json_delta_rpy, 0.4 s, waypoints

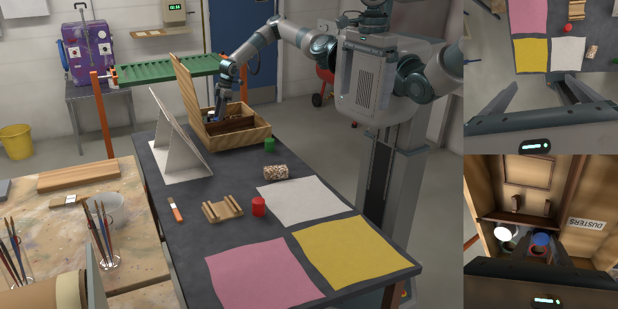R 398 -625 60, 26 -3 -97, 11 99 0, 49. L 370 272 441, 0 0 -100, 0 -100 0, 128. Base. Camera 1091 976 791, -38 -80 -47, -89 45 -4

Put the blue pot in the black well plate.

{"right": {"position": {"x": 0.1, "y": 7.1, "z": 43.7}, "rotation": {"roll": -0.1, "pitch": 0.0, "yaw": 1.5}, "grip": 0.43}, "left": {"position": {"x": -0.3, "y": 0.6, "z": 0.0}, "rotation": {"roll": -0.1, "pitch": 0.0, "yaw": 0.0}}, "base": {"forward": 0.0, "left": 0.1, "turn_left": 0.0}}
